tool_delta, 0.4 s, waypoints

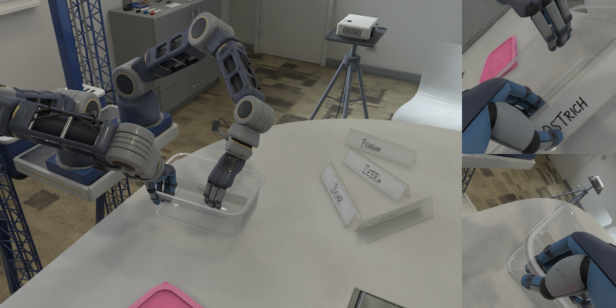R -158 597 732, -2 100 -5, 33 5 94, 0, tips 13 31 104, 18 45 105, 4 44 106, -10 42 102. L -33 622 766, -18 98 8, 44 1 90, 26, tips 13 -18 105, 18 -57 105, 3 -58 105, -10 -57 102. Camera 663, 1 55 84, 100 -1 0

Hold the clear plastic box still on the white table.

R500500500501500500499t500512496i499494498m500495497r500497499 L497500512500500500485t501485496i500508498m500504499r500503499
